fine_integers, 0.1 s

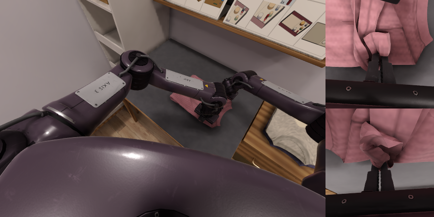R 623 -295 40, 46 -29 -84, 53 85 0, 4. L 429 -168 38, 22 -14 -97, -52 -85 0, 4. Base. Head 11 62. Camera 120 10 658, 46 9 -88, 20 -98 0
62284,-29530,3985,7067,24799,-2069,362,42879,-16850,3799,29316,-8288,3896,400,0,0,0,1982,10807

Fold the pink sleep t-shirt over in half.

62275,-29538,3663,7069,24795,-2060,379,42881,-16970,3411,29305,-8280,3897,385,-1,0,-4,1982,10807
